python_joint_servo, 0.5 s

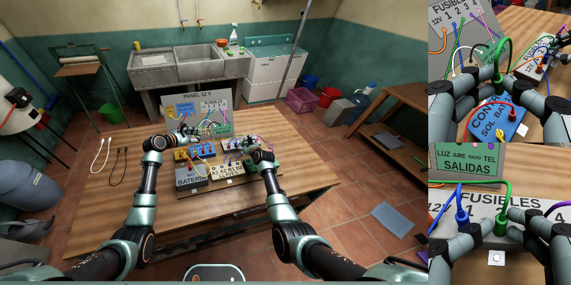R joints 21 -3 66 17 -31 57, 725 -166 81, 83 19 -52, 30 -94 13, 13, tips 0 -15 145, 12 16 146, -12 14 146. L joints 19 -3 89 40 -58 37, 676 84 206, 69 -58 -44, -68 -73 -11, 5, tips 0 10 145, 12 -11 146, -12 -12 147. Torso joints 837. Base. Head 0 48. Camera 133 0 746, 67 0 -74, 0 -100 0
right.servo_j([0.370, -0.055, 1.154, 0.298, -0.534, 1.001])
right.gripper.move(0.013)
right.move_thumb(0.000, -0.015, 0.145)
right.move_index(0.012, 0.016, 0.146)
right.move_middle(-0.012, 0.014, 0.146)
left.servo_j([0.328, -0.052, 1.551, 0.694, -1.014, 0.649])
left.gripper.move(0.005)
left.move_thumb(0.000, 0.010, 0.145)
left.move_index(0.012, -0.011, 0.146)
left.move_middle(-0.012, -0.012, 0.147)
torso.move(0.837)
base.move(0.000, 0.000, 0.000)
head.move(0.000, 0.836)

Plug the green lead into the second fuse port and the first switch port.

right.servo_j([0.226, -0.046, 1.526, 0.237, -0.756, 1.087])
right.gripper.move(0.025)
right.move_thumb(0.000, -0.022, 0.146)
right.move_index(0.012, 0.020, 0.146)
right.move_middle(-0.012, 0.020, 0.147)
left.servo_j([0.326, -0.052, 1.554, 0.695, -1.014, 0.649])
left.gripper.move(0.000)
left.move_thumb(0.000, -0.007, 0.136)
left.move_index(0.012, 0.003, 0.140)
left.move_middle(-0.012, 0.003, 0.141)
